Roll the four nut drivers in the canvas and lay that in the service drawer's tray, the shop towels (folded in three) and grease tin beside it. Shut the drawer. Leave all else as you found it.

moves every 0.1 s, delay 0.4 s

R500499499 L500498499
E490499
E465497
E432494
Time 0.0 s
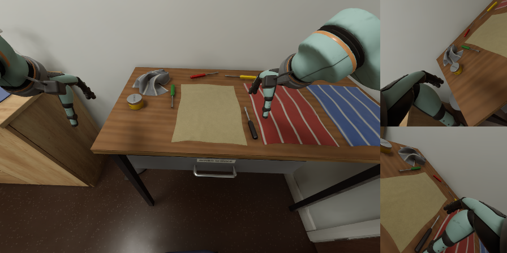C550 R548565325500600500495500600081t513490603i518589604m503590605e616532269 L434564316500600500505500400080t513510603i518411604m503411605e375541253 E497534

E405492
E395491
E404492
R501498499 L501499499 E431495
hold
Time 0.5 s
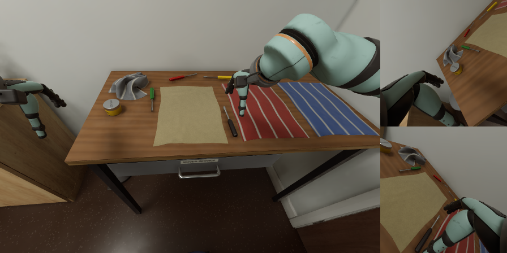C548 R523566333500600500473500596081t513490603i518589604m503590605e603532294 L415564298500600500527500404080t513510603i518411604m503411605e372542224 E483533

hold
hold
hold
hold
hold
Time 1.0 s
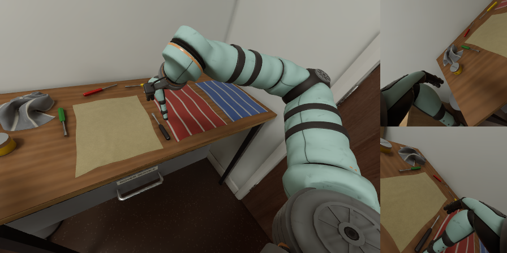C543 R485568334500600500441500581081t513490603i518589604m503590605e573534325 L395566265500600500559500419080t513510603i518411604m503411605e380543180 E463532

hold
B504499498
B515495494
B528491489
B540488484
B548485481
B550484480
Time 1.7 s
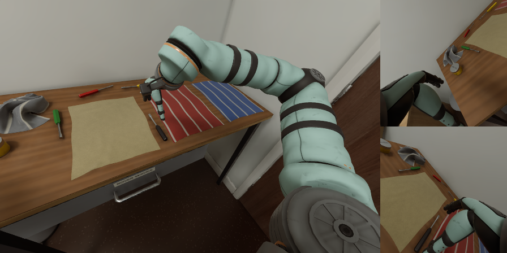C543 R484567335500600501441500581081t513490603i518589604m503590605e571534328 L395566265500600501559500419080t513510603i518411604m503411605e379544181 E463532

B548485481
B541487484
B531490488
B517494493
hold
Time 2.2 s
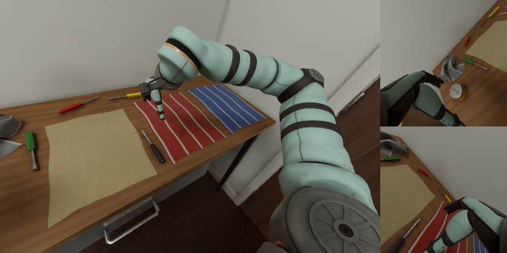C543 R485568334500600499441501581081t513490603i518589604m503590605e573534324 L395567264500600499559499419080t513510603i518411604m503411605e380543178 E463532

hold
hold
hold
hold
hold
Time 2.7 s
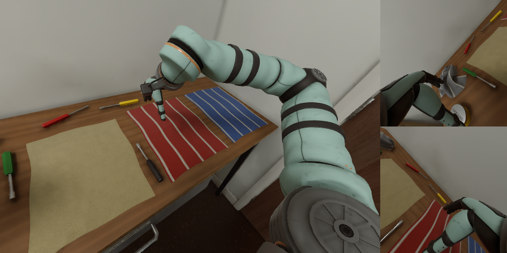C543 R485567334500600500441500581081t513490603i518589604m503590605e572534325 L395566264500600500559500419080t513510603i518411604m503411605e380543179 E463532

hold
hold
hold
hold
E509501
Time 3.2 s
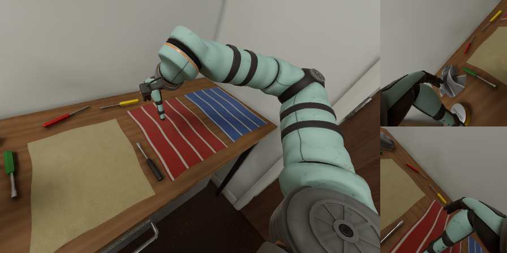C543 R484568334500600500441500581081t513490603i518589604m503590605e572534325 L395566264500600500559500419080t513510603i518411604m503411605e380543179 E463532

E533506
E566513
E595519
E611522
E607522
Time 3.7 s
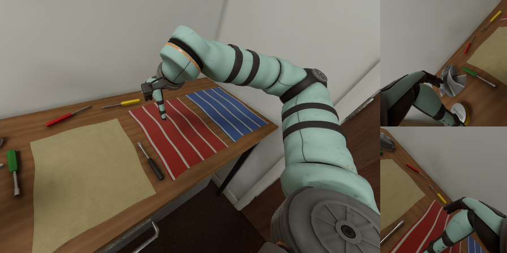C544 R489567335500600500444500583081t513490603i518589604m503590605e576534322 L397566269500600500556500417080t513510603i518411604m503411605e378543184 E465532

E584517
hold
hold
hold
hold
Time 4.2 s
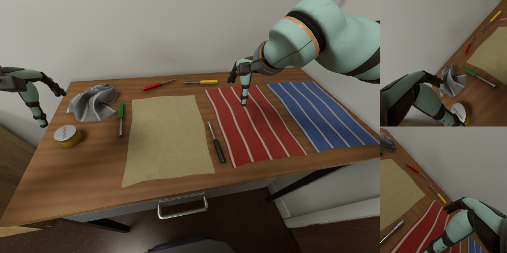C553 R545564327500600500493500600081t513490603i518589604m503590605e615530273 L432562315500600500507500400080t513510603i518411604m503411605e375539251 E495538

hold
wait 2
R500499498500501500500 L501499500500501500500
R499499498500502500500 L502499501500502500500
R499500497500504500500t500505501i500497501m500498500 L502500502500504500500t500495501i500503501m500502500
R498500496500506500500t500502501i500498501 L503501504500506500500t500498501i500502501
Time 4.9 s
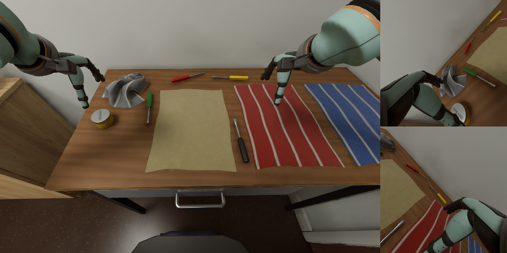C554 R553563323500600500500500600081t513490603i518589604m503590605e618530264 L439562320500600500500500400080t513510603i518411604m503411605e377539260 E500539

R497501494500508500500t500506501i500495501m500496500 L505501506500507500500t500494502i500505502m500504501
R497502493500510500500t500503500i500497500 L506502508501509500500t500497500i500503500m500502500
R497502493500511500500t500504501i500499500m500499500 L506503509501511500500t500496501i500501500m500501500
R496503492500512500500t500510501i500498500m500497500 L507503510500512500500t500490502i500504501m500503500
R495503492501514500500t500503500i500501499m500495500 L508504511500513500500t500497500i500504500m500504500
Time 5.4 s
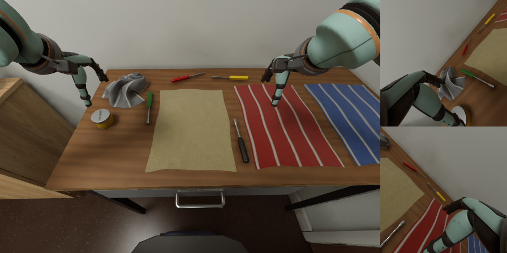C554 R552564322500600500511500599079t513494604i518584606m503587605e617529266 L441563323500600499489499401079t513506605i518415606m503413606e378541262 E500539

R495504491500515500500t500503500i500499499 L508504512501514500500m500504500
R495505490500516500500t500501499i500498498m500495500 L509505512501515500500m500504499
R494505490500516499500t500503499i500497498m500495500 L510506513500516500500t500499499i500503500m500507500
R494505490500517499500m500495500e483489513 L510506514500516499500i500504500m500505500
R494505490500517500500t500505500i500495499m500495500e482487511 L510506514501516499500t500495500i500506500m500505501
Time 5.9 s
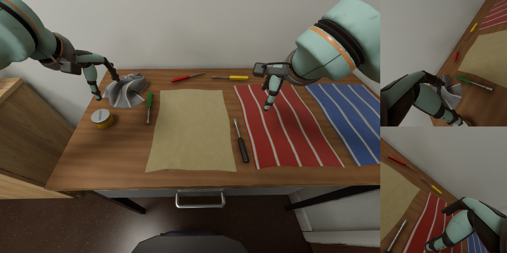C554 R549567318499600500534500594067t513501605i517578607m503582605e613527271 L445566329500600500468500405068t513500605i518420606m503417606e381548266 E500539

R494506489499518500500t500505500i500497500m500495500e482487511 L510507514501517500500i500503500m500505500
R495506489499518500500t500506500i500496500m500495500e481485509 L510507514501517500500t500493500i500505500m500505500
R495507490500518500500t500505500i500496500m500495500e482487509 L510508514500517500500t500496500m500505500
R495507490500518500500t500505500i500496500m500495500e481492510 L510508514500517500500t500495500i500506500m500505500
R495507490500518500500t500505500i500495500m500495500e480494510 L510507514501517500500m500505500
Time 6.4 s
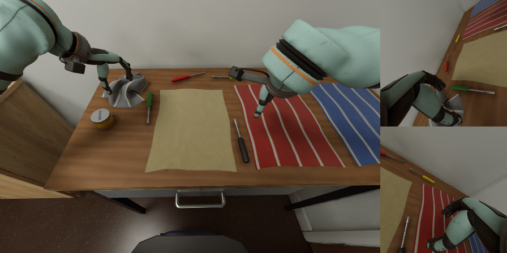C554 R546571313500600500563500578055t513506604i517572606m503575605e604522277 L450570337500600500440500420059t513497605i518426606m504425606e387556273 E500539

R495508490500517500500i500495500m500495500e482495509 L509507512501517500500t500494500i500504500m500505500
R496507491500516500500t500504500i500495500m500495500e484497508 L509508511501516500500t500496500i500505500m500505500
R496508492500516500500t500504500i500495500m500495500e485499508 L509508511501515500500t500496500i500505500m500505500
R496508493500515500500m500495500e487499507 L508508510501514500500t500496500i500505500m500505500
R497508493500513500500t500506499i500495499m500498499e488500506 L507508509500513500500t500496500i500505500m500504500
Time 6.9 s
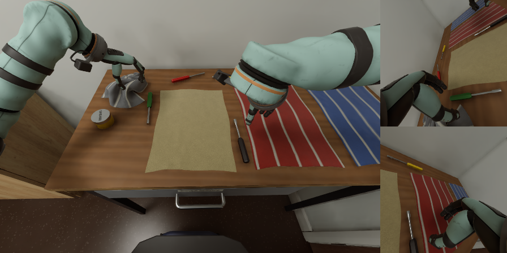C554 R543576308500600500585500552041t513513604i517566606m504567605e594516281 L455575345500600499417500444045t513490605i518432606m504432606e397562280 E500539

R497509494499512500500t501515497i500490498m500495499e490502506 L505508508500512500500t500496500
R498509495499511500500t500499500i500499500m500499500e491504506 L504509507501511501500t500496499i500504499m500502499
R499511495500511500500t500505500i500497500m500497500e493508507 L504511505501510501500t500490498i500507498m500504499
R499513496500510500500t499494502i500505501m500501501 L505513504501510500500t500499500i500501500m500501500
R499516496500509500500 L504516504500509500500t500501500i500498500m500499500
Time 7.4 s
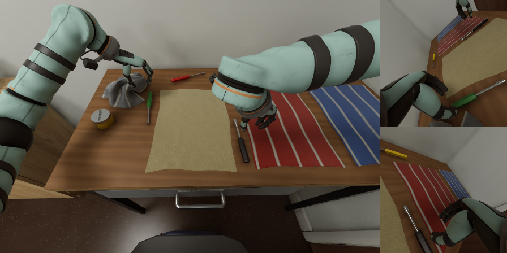C554 R541581304500600500596500527026t513521603i517558605m504561605e587515285 L459581351501600499405500468032t513484605i518439606m504439606e406563286 E500539

R499517497500509500500 L503516504500509500500i500496501
R499514497500507500500 L503513503501507500500m500499500
R499509497500505501500 L502509501501504500500
R500504498 L500504499500502501500
hold
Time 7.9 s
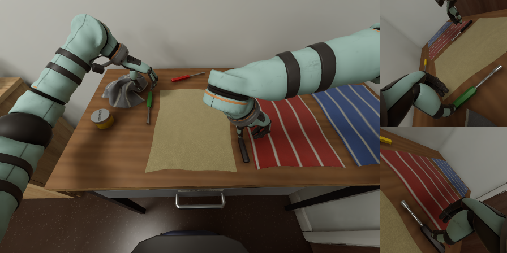C554 R540589303501600500600499508028t513519605i517560605m504560605e584521288 L461589354501600499401501487028t513481604i518441605m504440605e414565288 E500539

hold
R500498499
L501498499
hold
R500498499
R500497498
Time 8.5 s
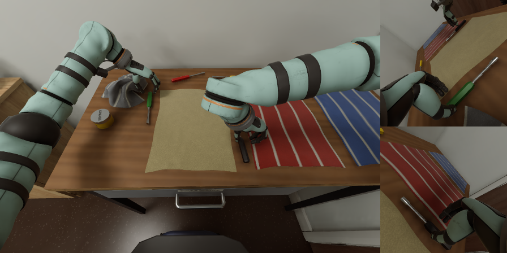C554 R540592302500600500600500504029t512519605i517560605m504560605e584524289 L462592355500600500400500491029t513482604i518440605m504440605e416566289 E500539

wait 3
R501499499
R501500499 L500499498
R500501499 L500501498
R500502499 L500502499
R500503499 L500503499
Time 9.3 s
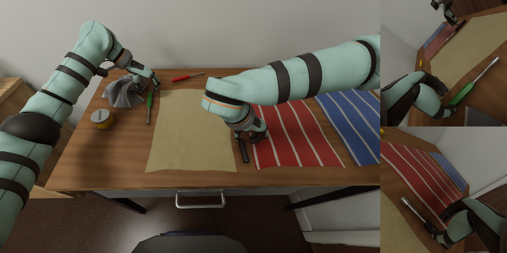C554 R540592302500600500600500504029t512519605i517560605m504560605e584524289 L462592355500600500400500491029t513482604i518440605m504440605e416566289 E500539

R500504499 L500503498
R501504499 L500504498
R501504499 L500504498
R500504499 L501503498
R500504499 L501503499
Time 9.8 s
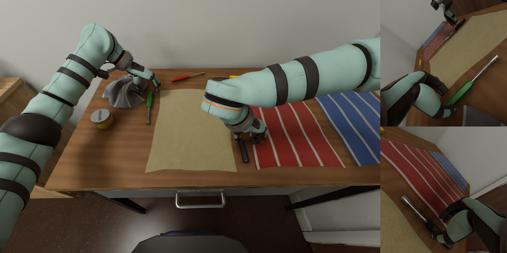C554 R540594302500600500600500504029t512519605i517560605m504560605e583525289 L461594355500600500400500491029t513482604i518440605m504440605e416567289 E500539

R500504499 L500504499
R501504499 L500504498
R501504499 L500503498
R500503499 L500502498
R500502499 L500502498
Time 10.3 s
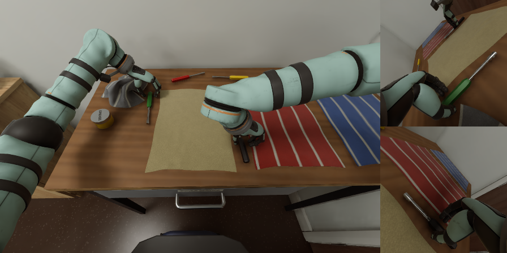C554 R540597302500600500600500504029t512519605i517560605m504560605e583527290 L462597355500600500400500491029t513482604i518440605m504440605e416569288 E500539

R500498499 L500498499
Rt500499500
hold
hold
hold
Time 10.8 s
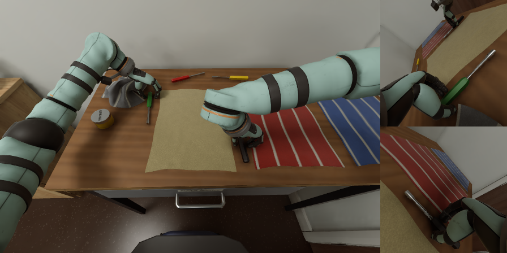C554 R540598302500600500600500504029t513519605i517560605m504561605e583528291 L462598355500600500400500491029t513482604i517440605m504440605e416569288 E500539

hold
Rt500503500i500499500m500499500 Lt500498500i500501500m500502500
Rt500501500 Lt500496500i500503499m500501500
Rt500504500i500497500m500496500 Lt500491499i500507499m500503500
R501499499t500504499m500499499 Lt501485497i500511498m500505499
Rt501509498i500495499m500497499 Li500509498
R500499499501500500500t500505500i500495500m500495500 Lt500505501i500497501m500501500
Rm500496500 Lt500504501i500499501
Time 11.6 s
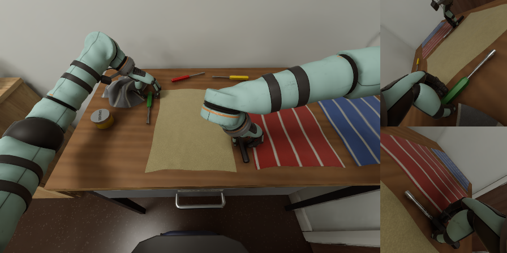C554 R540598302500600500600500504027t513520605i517559605m504559605e583528290 L462598355500600500400500491023t513478604i518443605m504441605e416569288 E500539

Rt499499501i500501501m500496501 L500498498501500499500t500495499i500504499m500501500
Rt500497500m500495500 Lt501485496i500511497m500505499
L500498499t502481494i499513496m500506498
Rt501508498i500494499m500499499 Lt502484494
Rt501517496i500489497m500499499 Lt502484494i499512496m500506498
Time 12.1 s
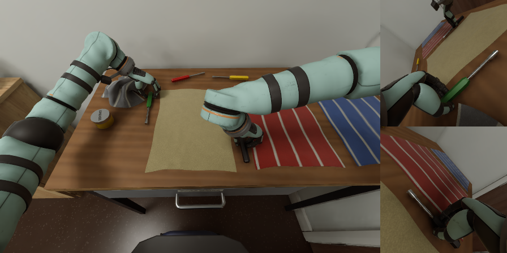C554 R540598302500600500600500504017t513525605i517555606m504554605e583528290 L461598355500600500400500491017t513475604i518446605m504444605e415569288 E500539

Rt502524492i500485495m500497498 Lt502483494
Rt501520493m500494497
Ri499486495m500493497
Rm500493497
Rt502519493
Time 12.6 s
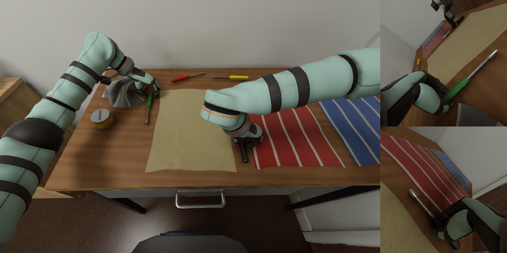C554 R540598302500600500600500504013t513528604i518553605m504553605e583528290 L461598355501600500400501491012t513472604i517448605m504447604e415569288 E500539

Ri500488496
hold
hold
hold
L500497498
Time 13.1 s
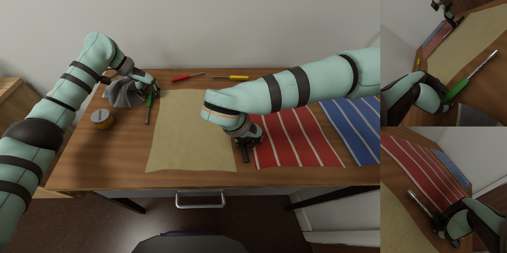C554 R540598302500600500600500504012t512528604i518552605m503552605e583528290 L461598355501600500400501491012t513472604i517448605m503447604e416569288 E500539

L500497497
hold
hold
hold
R501496500 L501495499
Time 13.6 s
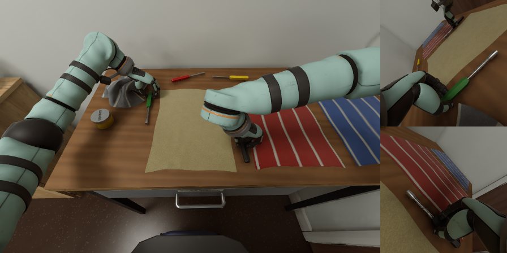C554 R540598302500600500600500504012t512527604i519551605m503552605e583528290 L461598355501600500400501491012t513472604i517448605m503447604e415569288 E500539

R500492500 L501491498
R500488499 L501487498
R499485499t503520492i498488496 L501484498
R499483500 L501483498
R499484500 L501484498
R500487500 L500486498
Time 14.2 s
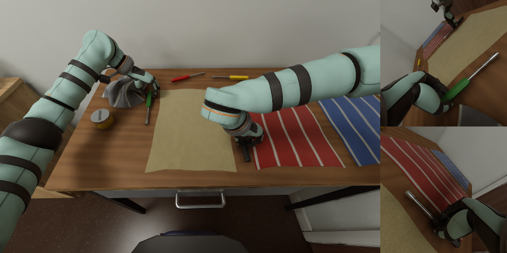C554 R540596302500600500600500504012t512527604i519551605m503552605e583526290 L462596354501600501400501491012t513472604i517448605m503447604e415568288 E500539

R500490499 L500490498
hold
R500498499500500499500
hold
hold
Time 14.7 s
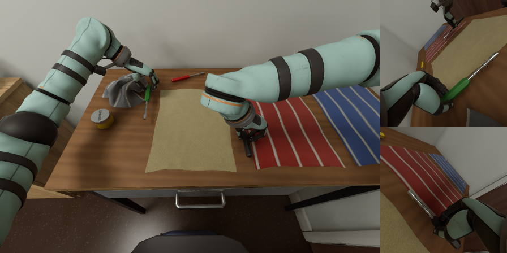C554 R540589303500600500600500504011t513528604i517552605m503552605e583521288 L462589354501600501400501491012t513472604i517448605m503447604e414565289 E500539

R500498499500499500500
R499498500500498500500 L501497498
R498498502500496500500 L500497498500499500500
R497498503500493500500 L500497498500498500500
R496498504500491501500 L500497498500497500500
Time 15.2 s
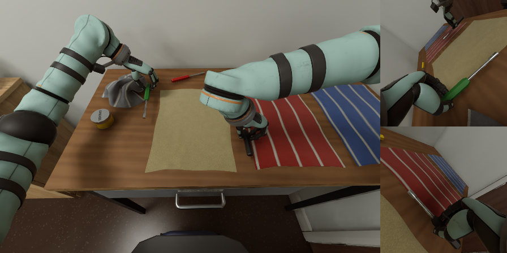C554 R540588303501600500600499504011t513528604i517552605m503552605e583520288 L462588354501600500400501491012t513472604i517448605m503447604e414564289 E500539

R495498505501490501500 L500497497500497500500
R495498506501488500500 L500497497500497500500
R494498507500487500500 L500496497500496500500
R493497508500486500500 L500496497500495500500
R493497509500485500500 L500496497500496500500
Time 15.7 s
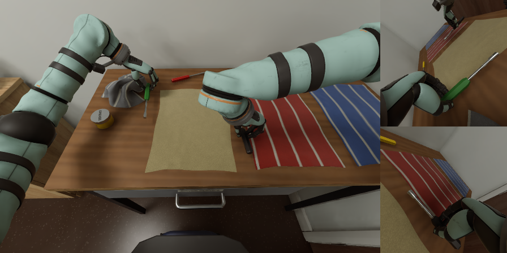C554 R538588305500600500599500516011t513528604i517552605m503552605e581519288 L462587354501600500401501487012t513472604i517448605m504447604e413565288 E500539

R492498509500484500500 L500496496500496500500
R491498509501483500500 L500496496500495500500
R491497510501483501500e500504501 L500496497500494500500
R491497510500483501500 L500496497500494500500
R492498510500482500500 L500496497500495500500
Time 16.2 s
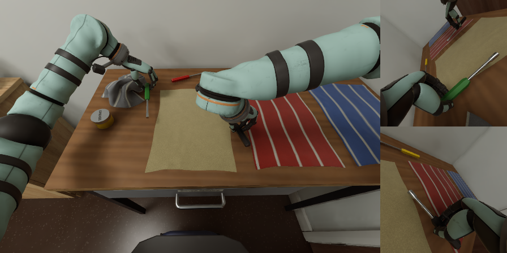C554 R534588310500600500591500542011t513528604i517552605m503552605e580517288 L462586353500600500402501480012t513472604i517448605m503447604e411565287 E500539

R492497510501482500500 L500496496500495500500
R491497510501483501500 L500496496500494500500
R491498510500484501500 L500496497500494500500
R492499510500484500500 L500497497500495500500
R492499509501485500500 L500497497500495500500
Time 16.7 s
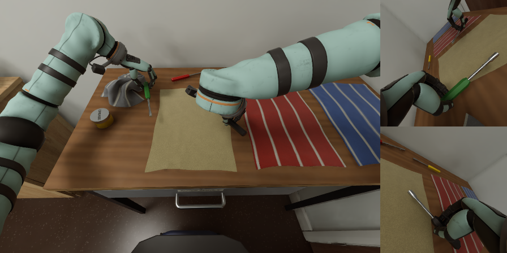C554 R529587316501600500572500569011t513528604i517552605m503552605e580516287 L462585351500600501405500470012t513472604i517448605m503447604e407566285 E500539

R491499510501485500500 L500497496500494500500t501482493m500504499
R490500510500484501500 L499497496500494500500
R489502511500483501500 L499496496500494500500
R488504512500483500500 L500496496500493500500
R488505513500482500500 L499497496500493500500
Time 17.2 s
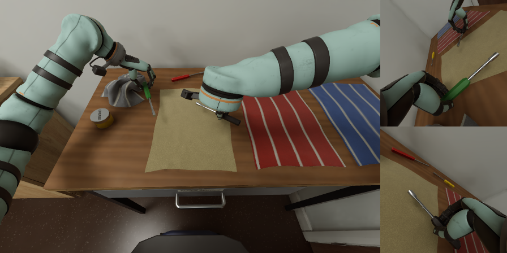C554 R524587322500600501548499588011t513528604i517552605m503552605e582518288 L461584350500600501409500460012t513472604i517448605m503447604e405566284 E500539

R488505512501483501500t501519492i500487495m501495498 L499497496500493500500
R489506510501485501500 L500497497500493500500
R491506509500487501500 L500497497500494500500
R494506506500490501500 L499497496500494500500
R496506504501494501500 L500498497500495500500
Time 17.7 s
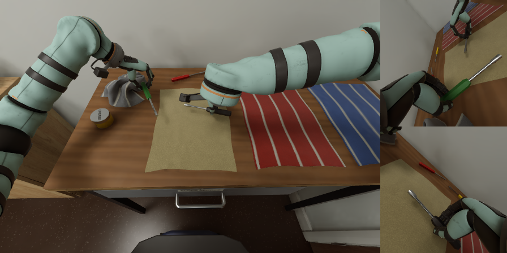C554 R517589329500600500517500599011t513528604i517552605m503552605e583522289 L461583349500600501415500448012t512472604i517448605m503447605e402566282 E500539

R498505501501497500500 L501498497500496500500
R500505499500499500500 L500498497500497500500
R501505499 L500498497500497500500
R500505499
R500504499 L501498498500498500500
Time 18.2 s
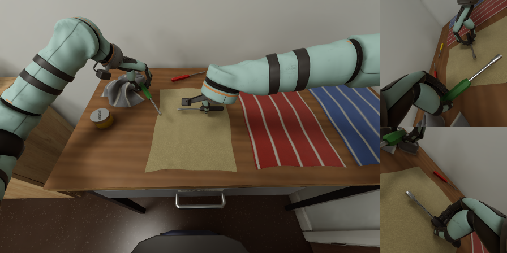C554 R513594333500600501498499600012t512528604i517551605m504552605e583526290 L460582348500600501421500439012t512472604i517448605m503447605e400565281 E500539

R501502499
R501500499t503520492
Lt503482493
hold
hold
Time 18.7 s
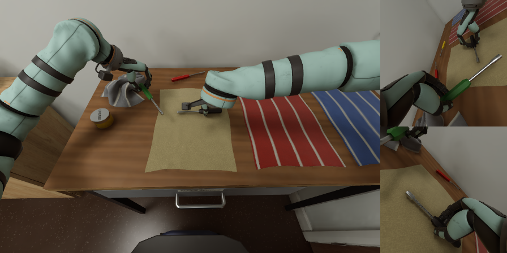C554 R513597333500600500498500600012t512528604i517551605m504552605e582528291 L460582347500600501424500435012t512472604i517448605m503447605e399565280 E500539

hold
hold
Rt502510497i500494498m500497499
Rt499500500i500499500m500499500
Rt500499500i500501500m500501500
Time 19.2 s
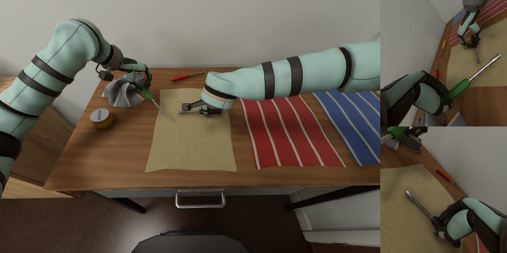C554 R513597333500600500498500600012t512528604i517551605m504552605e582528291 L460582347500600501424500435012t512472604i517448605m503447605e399565280 E500539

Rt500499500i500502500m500502500
Rt500499500i500502500m500503500
Rm500502500
Rt500495500i500504500m500504500
Ri500504500
Rt501496500
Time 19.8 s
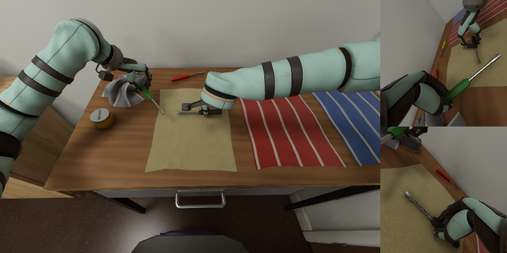C554 R513597333500600500498500600015t512525604i517553605m504553605e582528291 L460582347500600501424500435012t512472604i517448605m503447605e399565280 E500539

Ri500502500
hold
hold
hold
R501495499 L501498498500499500500
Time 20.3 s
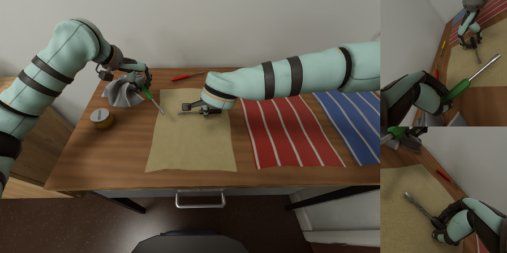C554 R513597333500600500498500600025t513520604i517558605m504558605e582528291 L460582347500600501424500435012t512472604i517448605m503447605e399565280 E500539

R501491499m500501500 L501499498500498500500
R501487498 L502499498500497500500
R502483498 L503499497500496500500
R503481499 L503499497500495500500
R503482499i500501500 L503499497500495500500
R504484499 L505499497500494500500t504482493i500511496m500505498
R506486499t500499500m500501500 L507499496500492500500
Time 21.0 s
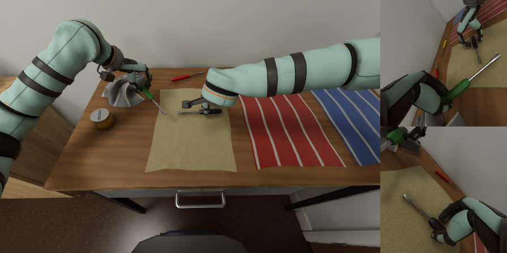C554 R513593333500600500498500600026t513520604i517558605m504559605e583525289 L461583347500600500426500432012t512472604i517448605m503447605e399565280 E500539

R510487499 L511500495500490500500
R513487499500501500500 L514500495500489500500
R516487498 L516500494501487500500
R518487498500501500500t500499500i500501500 L516500494501486500500
R520487498500502500500 L517501494500485500500
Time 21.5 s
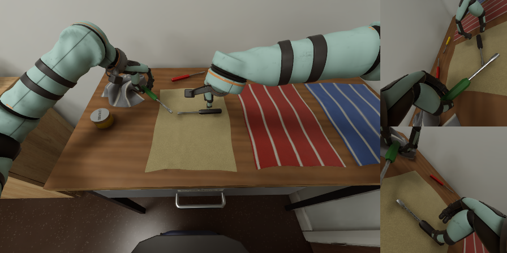C554 R516584333500600500498500600027t513520604i517559605m504559605e587521287 L464583345500600500437500422012t513472604i518448605m503447604e399565280 E500539

R521488498m500501500 L519501493500485500500
R522488498500501500500 L519502493500485500500
R523487499500502500500 L518502494500485499500
R522487498 L516501494500486500500
R521488498500502499500 L514501494500487500500
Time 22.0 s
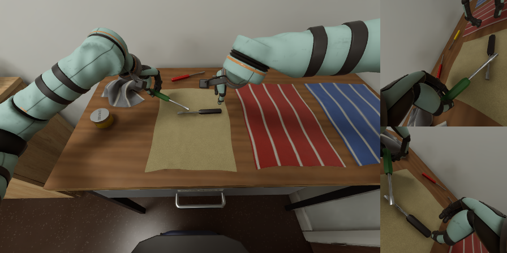C554 R525579333499600500500500600028t512519604i517560605m504560605e595518281 L472585343500600500458500409011t514472604i518448605m503447604e404564284 E500539

R521488498 L511502495500488500500e515502505
R519487498500501500500e513500489 L508503495500489500500
R519486498500501500500e513501489 L505503495500491500500
R520487498500502500500 L504504496500492500500
R521485498500502500500 L503504497500493500500
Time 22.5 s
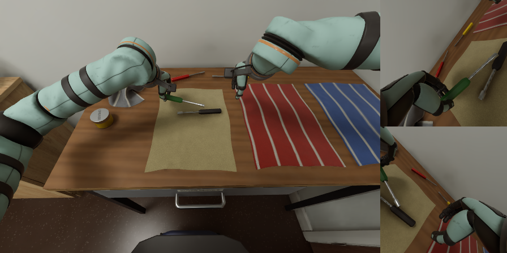C554 R537573333500600501503499600029t512519604i517560605m504561605e604515274 L481587340500600500483500401011t514472604i518448605m503447604e412563288 E500539

R521484498 L503505497500493500500
R520484497500501499500 L502505497500493500500
R518486497500502499500 L501505497500495500500
R513490498 L501503497500496500500t501482493
R508493499 L500501498500497500500
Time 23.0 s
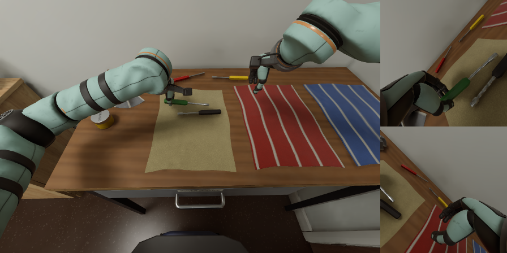C554 R549566332499600501506500600029t512519604i517560605m504561605e611515266 L484590339499600500500500400011t514472604i518448605m503447604e416564290 E500539

R504495499 L500500499
hold
hold
hold
hold
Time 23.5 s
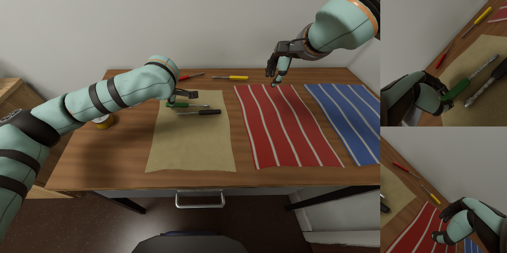C554 R556561332500600500507500600029t512519604i517560605m504561605e614515262 L484593338499600500508500400011t513472604i518448605m503447604e417564290 E500539

hold
R498498498
L498498499
hold
R499499499
hold
L500499498
R500500503 L500500498
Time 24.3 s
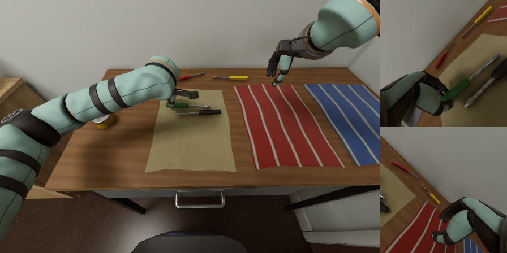C554 R556561332500600500507500600029t512519604i517560605m504561605e614514262 L484593338499600500508500400011t513472604i518448605m503447604e417564290 E500539

R500502507 L500501498
R501504513501500500500 L500503498
R501507519502499500500 L500504498
R501509524503499500500 L500505498
R502510527503499500500 L500505498
R502511529503499500500 L499503498
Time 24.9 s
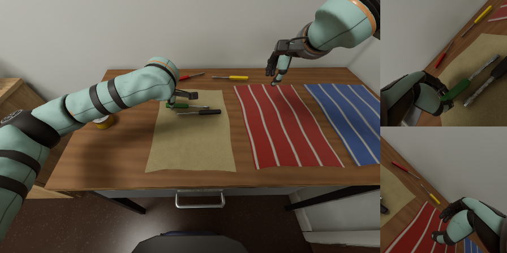C554 R556562334500600500507500600029t512519604i517560605m504561605e613515264 L484594338499600500508500400011t513472604i518448605m503447604e417565290 E500539

R502512529503500500500 L499502498
R502513530503500500500
R501514531503500500500
R500514529503500500500
R499514526503500500500 Lt501486495i499508498m500503499
